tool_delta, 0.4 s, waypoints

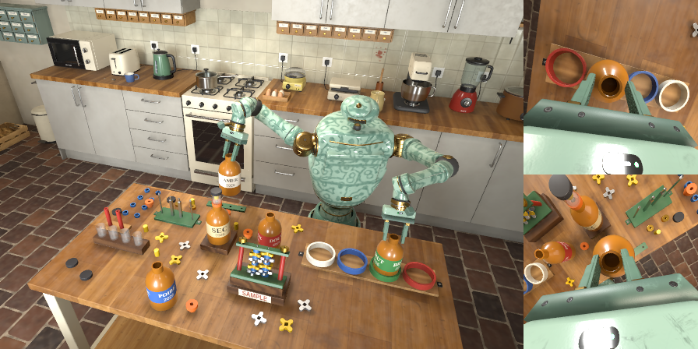R -126 769 1322, -25 92 -30, -79 -1 61, 37. L 517 917 986, -9 92 -38, -97 0 23, 54. Base. Camera 1106, 1 54 84, 100 -2 0

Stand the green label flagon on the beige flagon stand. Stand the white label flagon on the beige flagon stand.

R499494492501501499464 L501499496500500500499 B500500500
